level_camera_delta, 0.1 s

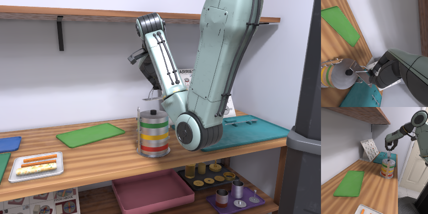R -5 176 960, 44 87 24, -48 0 88, 1, tips 19 41 148, 22 68 150, 8 54 75, -13 52 67. Base. Camera 433, 0 26 97, 100 -1 0

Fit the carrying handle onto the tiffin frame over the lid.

R480506482499498500499t502515496i502486495m500500500r500499501
